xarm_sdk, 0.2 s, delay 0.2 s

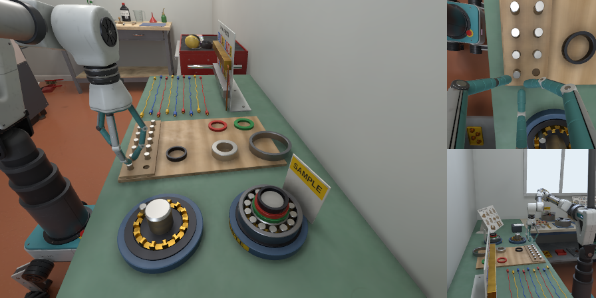R 438 -149 919, 0 -1 -100, 92 -39 1, 20, tips 0 -27 200, 9 6 199, -10 6 199. Base. Camera 657 -576 1270, 5 80 -60, 100 -4 3
arm.set_servo_cartesian([438.5, -148.8, 918.9, 179.7, 0.4, 67.1])
arm.set_gripper_position(96)
arm.move_thumb(0.0, -26.9, 199.8)
arm.move_index(9.2, 5.8, 199.4)
arm.move_middle(-9.7, 5.7, 199.4)
base.move(0.0, 0.0, 0.0)

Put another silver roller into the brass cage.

arm.set_servo_cartesian([434.2, -141.6, 887.9, 179.9, -0.2, 68.0])
arm.set_gripper_position(95)
arm.move_thumb(0.0, -26.8, 199.8)
arm.move_index(9.1, 5.7, 199.4)
arm.move_middle(-9.6, 5.8, 199.4)
base.move(0.0, -0.1, 0.0)
